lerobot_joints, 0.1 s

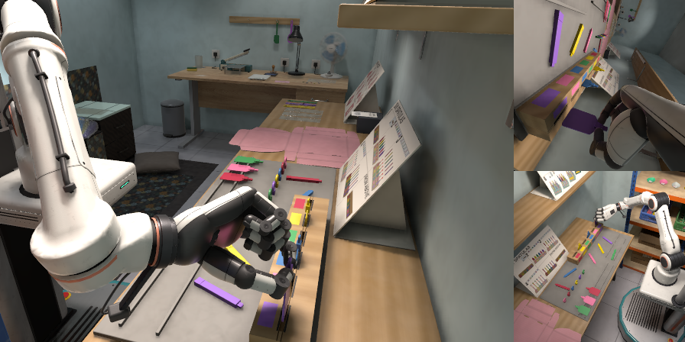R joints 45 41 88 -71 -91 6, 722 -291 964, 93 2 -36, 1 100 7, 1, tips 24 51 153, 26 81 156, 9 64 89, -14 60 80, -31 59 73. Torso joints 472. Base. Camera 743 -712 1315, -18 89 -42, 98 21 3
{"j1.pos": 45.0, "j2.pos": 41.3, "j3.pos": 87.7, "j4.pos": -70.7, "j5.pos": -91.5, "j6.pos": 6.0, "grip.pos": 1, "thumb_x.pos": 24.2, "thumb_y.pos": 50.7, "thumb_z.pos": 153.3, "index_x.pos": 25.8, "index_y.pos": 81.3, "index_z.pos": 155.7, "middle_x.pos": 9.1, "middle_y.pos": 64.3, "middle_z.pos": 89.0, "ring_x.pos": -14.4, "ring_y.pos": 60.0, "ring_z.pos": 79.6, "little_x.pos": -31.3, "little_y.pos": 59.4, "little_z.pos": 72.6, "t1.pos": 471.5, "forward.pos": 0.0, "left.pos": 0.0, "turn_left.pos": 0.0}

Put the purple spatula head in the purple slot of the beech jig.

{"j1.pos": 45.2, "j2.pos": 41.9, "j3.pos": 87.7, "j4.pos": -70.5, "j5.pos": -92.0, "j6.pos": 5.1, "grip.pos": 0, "thumb_x.pos": 26.2, "thumb_y.pos": 67.2, "thumb_z.pos": 146.0, "index_x.pos": 28.8, "index_y.pos": 65.6, "index_z.pos": 146.7, "middle_x.pos": 9.1, "middle_y.pos": 64.3, "middle_z.pos": 88.9, "ring_x.pos": -14.7, "ring_y.pos": 60.4, "ring_z.pos": 79.3, "little_x.pos": -30.3, "little_y.pos": 59.3, "little_z.pos": 73.1, "t1.pos": 471.5, "forward.pos": 0.0, "left.pos": 0.1, "turn_left.pos": 0.0}
